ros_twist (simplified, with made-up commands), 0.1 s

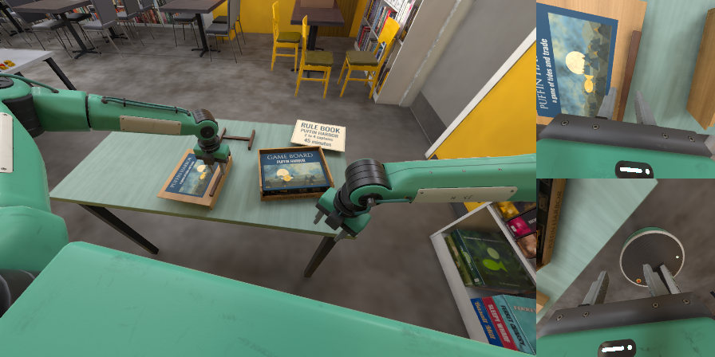R 385 -94 138, -3 11 -99, -53 -85 -8, 59. L 559 308 85, 0 0 -100, 3 -100 0, 31. Base. Camera 129 17 640, 61 14 -78, 22 -98 0

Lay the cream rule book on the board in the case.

right_twist: {linear: {x: 0.115, y: 0.100, z: -0.024}, angular: {x: 0.37, y: 0.21, z: -1.24}}
right_gripper: {position: 0.059}
left_twist: {linear: {x: 0.000, y: 0.000, z: 0.000}, angular: {x: 0.00, y: 0.00, z: 0.00}}
left_gripper: {position: 0.031}
cmd_vel: {linear: {x: 0.000, y: 0.000}, angular: {z: 0.00}}
